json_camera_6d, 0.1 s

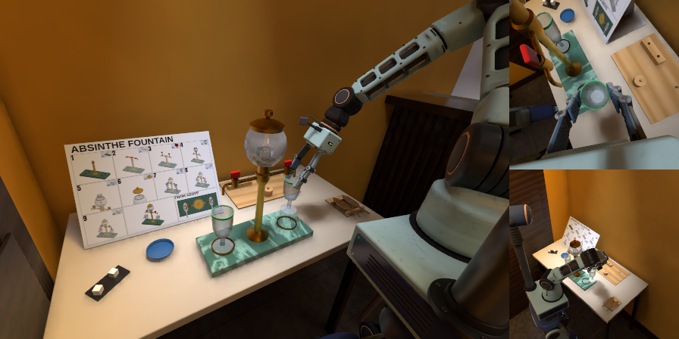R 129 26 756, -52 81 26, -28 -45 84, 58. Base. Camera 535, 6 -89 -46
{"arm": {"position": [0.129, 0.026, 0.756], "rotation": [-0.804, -0.367, -0.468, -0.284, -0.454, 0.844], "gripper": 0.058}, "base": [0.000, 0.000, 0.000]}

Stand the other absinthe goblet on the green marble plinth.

{"arm": {"position": [0.124, 0.040, 0.730], "rotation": [-0.803, -0.368, -0.468, -0.286, -0.452, 0.845], "gripper": 0.048}, "base": [0.000, 0.000, 0.000]}
